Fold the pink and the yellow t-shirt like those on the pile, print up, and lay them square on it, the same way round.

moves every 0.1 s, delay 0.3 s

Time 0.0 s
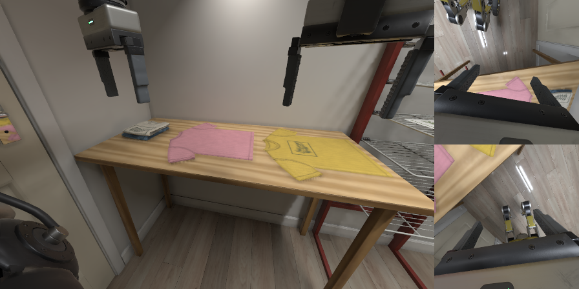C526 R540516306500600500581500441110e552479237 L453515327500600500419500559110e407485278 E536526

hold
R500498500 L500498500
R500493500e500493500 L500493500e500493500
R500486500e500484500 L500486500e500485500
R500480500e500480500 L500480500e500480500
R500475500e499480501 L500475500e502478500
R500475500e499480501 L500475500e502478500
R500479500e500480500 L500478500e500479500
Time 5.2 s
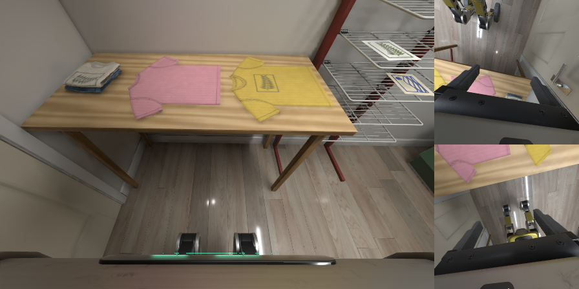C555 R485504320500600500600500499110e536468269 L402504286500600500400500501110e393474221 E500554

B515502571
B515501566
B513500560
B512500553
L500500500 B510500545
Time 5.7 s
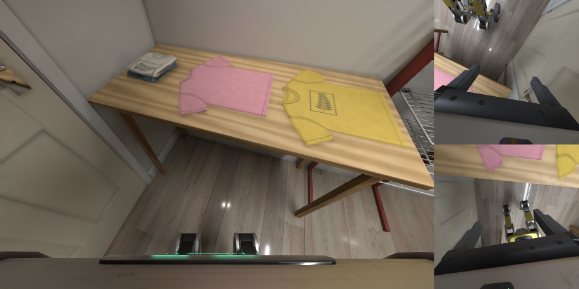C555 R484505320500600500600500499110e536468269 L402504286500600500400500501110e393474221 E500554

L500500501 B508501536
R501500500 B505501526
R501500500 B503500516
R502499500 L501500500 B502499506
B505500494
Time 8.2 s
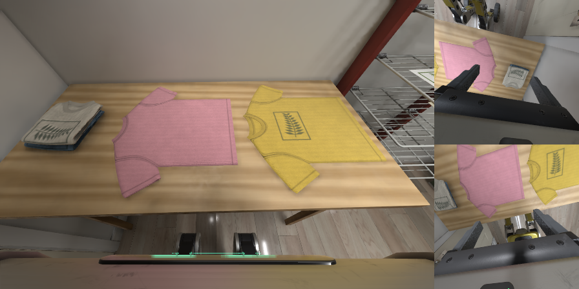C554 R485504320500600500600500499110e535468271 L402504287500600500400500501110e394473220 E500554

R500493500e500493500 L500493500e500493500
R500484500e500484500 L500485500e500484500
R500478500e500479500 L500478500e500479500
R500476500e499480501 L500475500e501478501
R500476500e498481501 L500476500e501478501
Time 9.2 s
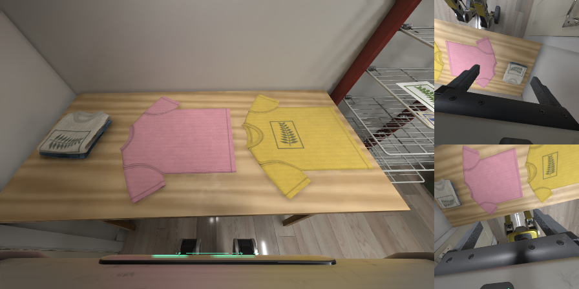C555 R485503320500600500600500499110e534469271 L402503287500600500400500501110e394474220 E500554

L500499500
hold
hold
L497502500
L492508499
L487515498499499499500
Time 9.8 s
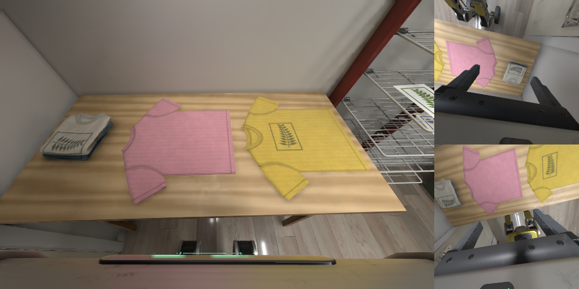C555 R485505320500600500600500499110e535467271 L402504287500600500400500501110e394473219 E500554

L482522498499499498500
L478529498498500497500
L477537497498502497500
L478544497497503497500
L481551498496505497500
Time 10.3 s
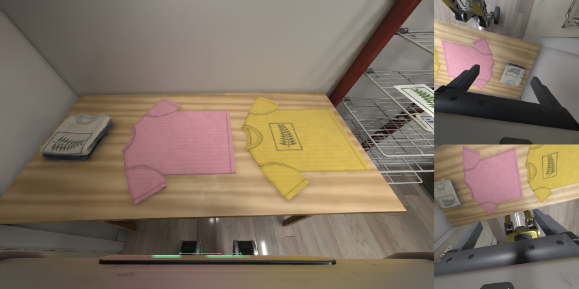C555 R485504320500600500600500499110e535467271 L396512286502600499400502500110e389478218 E500554

L486558500496508497500e478535503
L494563502496511497500e477542507
L504566504496514497500e479543512
L513566507497517497500e482544516
L523564509498521497500e485544520
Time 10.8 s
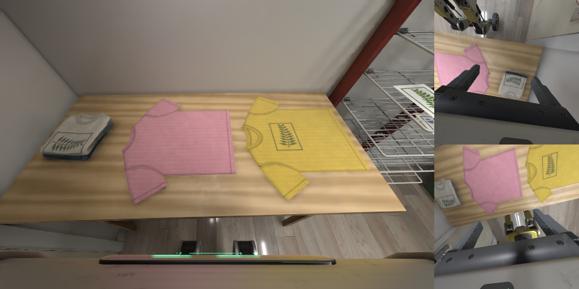C555 R485505320500600500600500499110e535467271 L386540285508599492401509510110e377494218 E500554

L532560510499524497500e489542526
L539555511500527498500e492539530
L544548511502529499500e497536534
L548541510504529499500e500533535
Re500499500 L549535507504529499500e504527536
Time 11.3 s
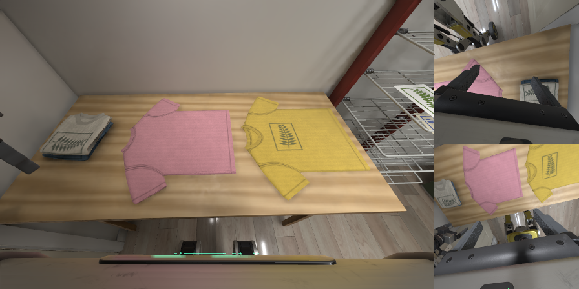C555 R485504320500600500600500499110e535467271 L397575290509598484413516546110e368518229 E500554

L549528506505530499500e507520538
L546521504506529499500e509517535
L542517500506527499500e510513531
L537513499506524499500e511510528
L532510498505521500500e511508526
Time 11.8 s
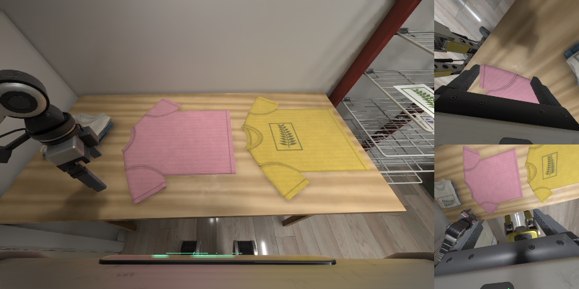C555 R485504320500600500600500499110e535467271 L424595294502599488452511587110e370535249 E500554

L526507497504518500500e510504522
L520504498504514499500e507501515
L514503498503510499500e505501510
L508502498501505500500e502501506
L503501499500502500500
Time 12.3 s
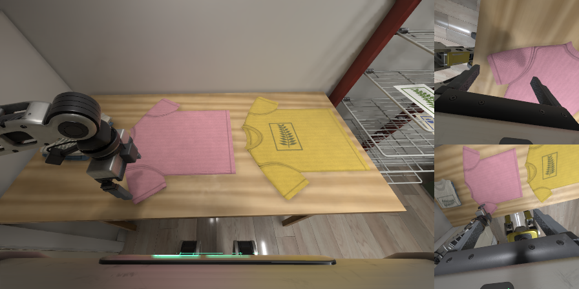C555 R485505320500600500600500499110e535467271 L441601293499600497489503599110e376540264 E500554

hold
hold
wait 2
R502503501500502500500
R504509504499505499500
R508516507498508497500e505506511
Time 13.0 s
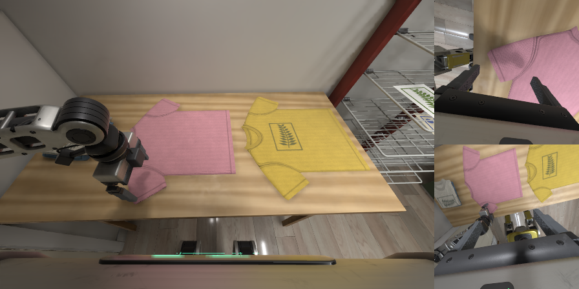C555 R485505320500600500600500499110e535467271 L445602292500600500499500600110e377541268 E500554

R511524509497511496500e508509515
R514530510497514495500e511510517
R517535510498516494500e513511519 L500499500
R519541510498518493500e514514521
R520546510499520492500e516518523
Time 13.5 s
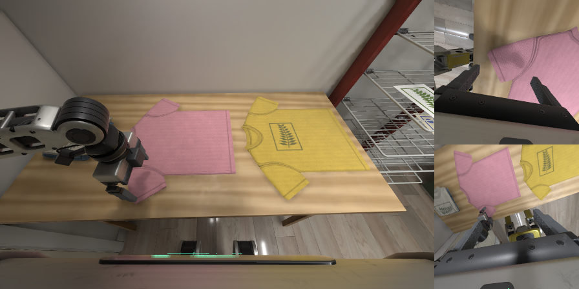C555 R488511322503600497599496487110e537469275 L445602292500600500499500600110e377541267 E500554

R521551508500521492500e518521524
R520554504501521492500e519524524
R520555501502521492500e520527524
R519556498503521493500e522530523
R517556495505521495500e523533522
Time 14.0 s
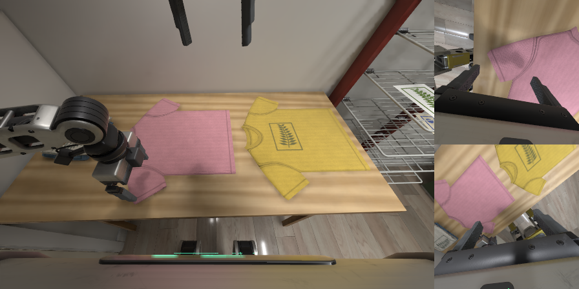C555 R499535328515598491587483454110e546478286 L445601292500600500499500600110e377540267 E500554

R514555492506520496500e523535519
R511552489507520498500e522536516
R508548486507519500500e522536513
R505544484507519502500e521536510
R502540483506518504500e520536507
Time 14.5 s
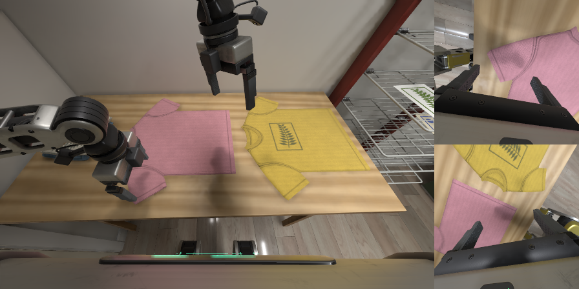C555 R508563326522597490563478426110e558495298 L445601292500600500499500600110e377540267 E500554

R500535482506517505500e519533504
R499530482505517506500e519529501
R497525482504516507500e516529500
R496520484504514506500e514526499
R496515486503512506500e511521498
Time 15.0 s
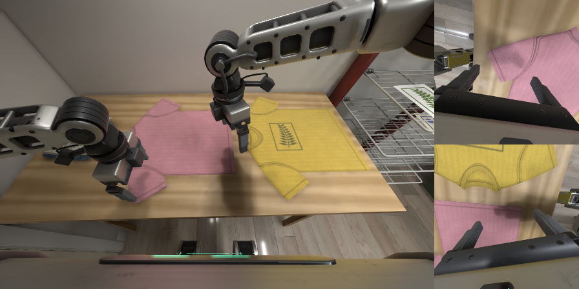C555 R511590317515599495531491405110e569515303 L445601292500600500499500600110e377541267 E500554

R497512488502510506500e510518498
R498508491501508504500e507511498
R498505493500505503500e505509498
hold
R500501499
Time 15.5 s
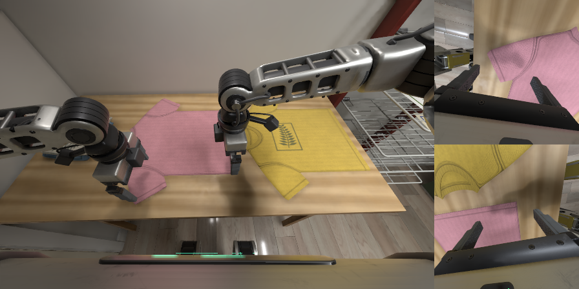C555 R509600309504600499508499400110e577528302 L445602292500600500499500600110e377541267 E500554

R500501500500500500500
hold
hold
R501509499500500500460 L497510494500500500460
R501519499500500500460 L495519489500500500460
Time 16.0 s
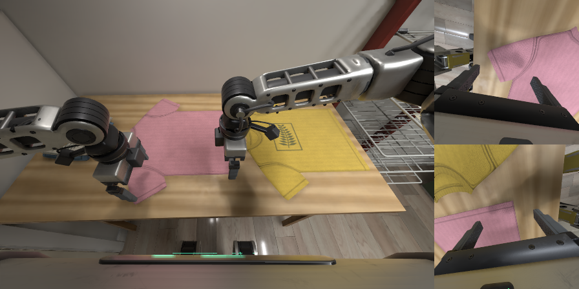C555 R508602307500600500502500400110e578531302 L445602292500600500499500600110e377541267 E500554

R502523498500500500460 L493523486500500500460
R502523498500500500460 L494522488500500500460
R501522499 L496522492
R500520500 L498520497
R500514500 L500514500
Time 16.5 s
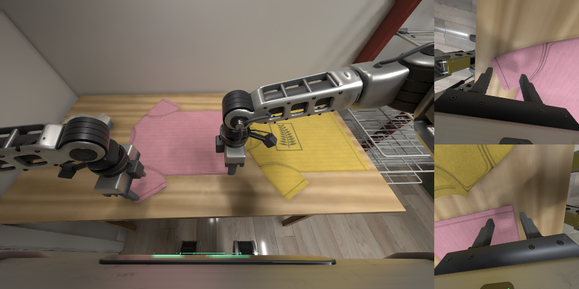C555 R509610306500600500502500400041e578534302 L442610288500600500499500600043e376542264 E500554

R500508500 L501508500
R500506500 L500506500500500500497
R500506500 L500506500500500500509
L500506501
hold
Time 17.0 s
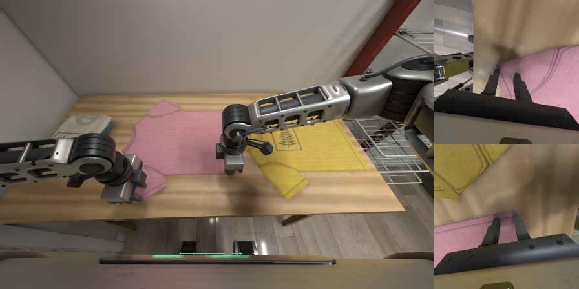C554 R509617307500600501501501400030e577539302 L442617287500600500499500600028e376545263 E500554

hold
hold
R500504500 L500504500
R500502500 L500502500
hold
R500502500
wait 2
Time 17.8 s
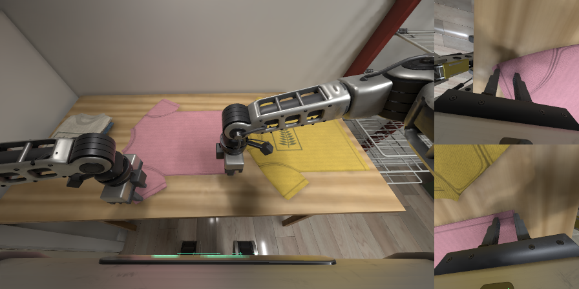C554 R509616306500600500501500400030e577539302 L442616287500600500499500600029e376545263 E500554

R500502501500500500497 L500502502500500500497
R500502502 L500502503
R500502503499500500497 L500502504500499500497
R500502504 L500502504
R500502503500500500497 L499502504500500500497
R500502503 L499502505
R500502502500500500497 L500502504500500500497
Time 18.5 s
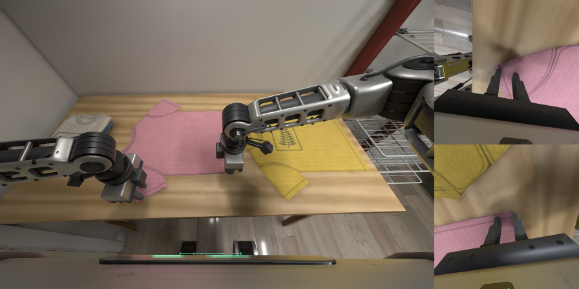C554 R509616307500600500501500400024e577539302 L442616287500600500499500600024e376545263 E500554

L500502502
R500502500499500500497 L500502501500500500497
hold
R500502500500500500497 L500502500500500500497
hold
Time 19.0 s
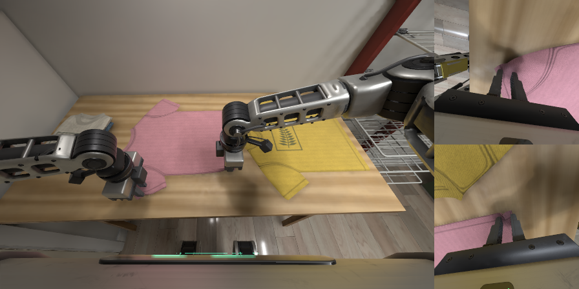C554 R509616308500600501501501400018e577539302 L442616289500600500499500600018e376545264 E500554

R500502499499500500497 L500502500500500500497
hold
R501502499500500500497 L500502500500500500497
hold
L500502500500500500497
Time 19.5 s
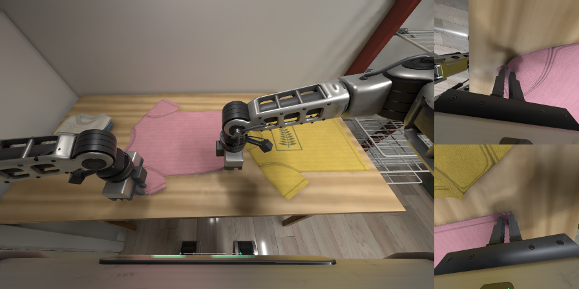C554 R509616308500600500501500400011e577539302 L442616289500600500499500600010e376545264 E500554

hold
hold
hold
R501498500496500499497 L500490502497500500500
R500493501492500499500 L499478504494500500504
R500490503491500500500 L500473508494500500500
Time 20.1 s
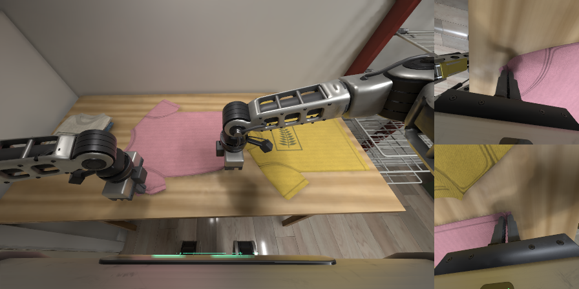C554 R509616308500600501501501400006e577539302 L442616289500600500499500600002e376545263 E500554

R500490503492500500500 L500474511494500500500
R500491505492500500500 L500476515493500500500
R499491506492500500504 L499478519493500500500
R500493507492500500500 L499481522494500500500
R500494507492500500500 L500483524494500500500
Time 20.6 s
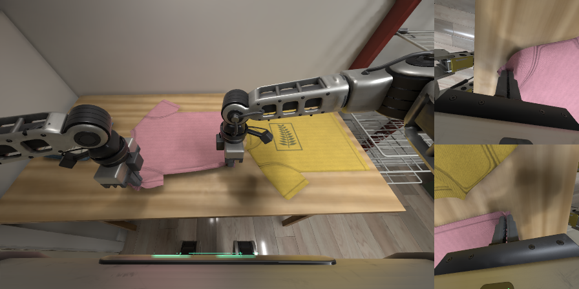C555 R509613309500599489501489401004e577538302 L442606292500600491499509600002e377542266 E500554

R500495508492500500500 L500486526494500500500e511495519
R500496509493500500500 L499489529494500500500e513496520
R500497509492500499500 L499492530494500500500e515499520
R500498509492500499500 L500495528494500500500e515499519
R499499506 L500498517
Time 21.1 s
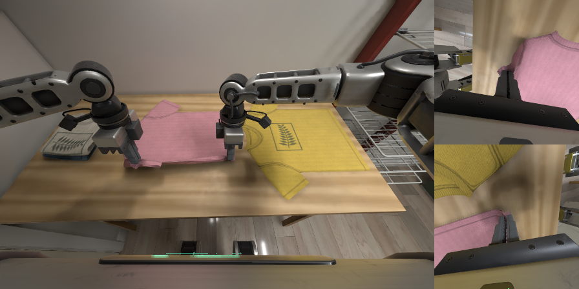C555 R509609312500597475501475403004e574538303 L442596303500598480499520598002e382539275 E500554

L500500506
hold
hold
hold
hold
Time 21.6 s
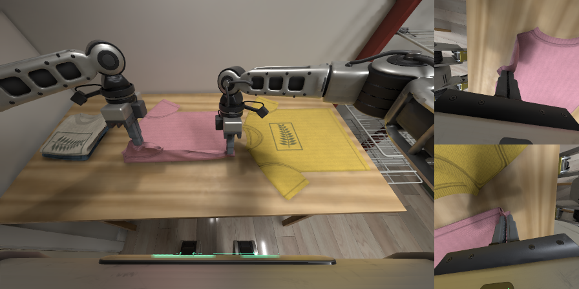C555 R509607316501593464501464407004e570539303 L441592315500596471499529596002e388538283 E500554

L499500500
L499501500
hold
hold
hold
hold
